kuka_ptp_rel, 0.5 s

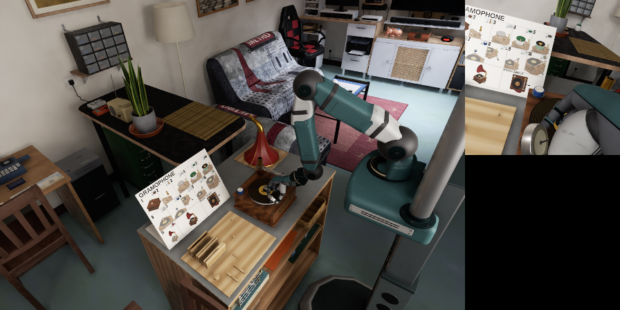R joints -13 55 139 -60 40, 446 121 183, 15 43 -89, 95 -31 1, 25, tips 15 19 124, 14 73 125, 6 45 63. Torso joints 925. Base. Camera -7 891 1107, 52 -60 -60, -79 -61 -7

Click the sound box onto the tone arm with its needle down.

PTP_REL {A1 8.00, A2 4.57, A3 2.46, A4 -8.07, A5 24.45}
GRIP(9.9)
SET_thumb({thumb_x -1.2, thumb_y 0.6, thumb_z -0.6})
